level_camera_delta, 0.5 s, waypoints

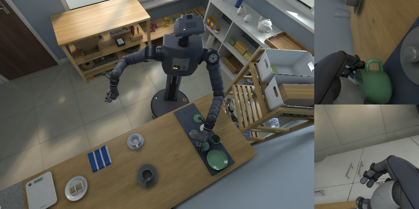R -386 1049 570, -45 33 -83, 16 95 29, 24, tips 15 27 125, 23 66 125, 6 67 125, -10 40 66, -21 39 59. L 355 1147 237, 27 79 -55, 84 9 54, 65, tips 16 -7 125, 21 -86 125, 4 -88 125, -13 -86 122, -27 -91 108. Base. Camera 1201, 1 89 45, 100 -1 0

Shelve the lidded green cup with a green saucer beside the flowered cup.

R537501469500488500501i500500500m500500500r500500500l501500500 L501470500500500500485t500480498i500511499m500507499r500503500l500503501 B500500500
